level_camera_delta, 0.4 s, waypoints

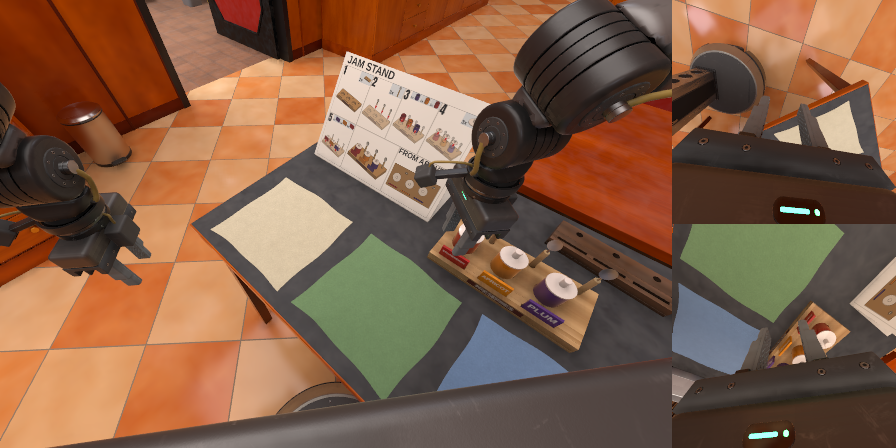R 205 393 271, 0 100 0, -10 0 100, 40. L -335 413 227, 0 100 0, -9 0 100, 40. Base. Head -7 53. Camera 585, 0 80 61, 100 0 0

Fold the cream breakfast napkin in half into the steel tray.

R499500501 L500500499 B483501446
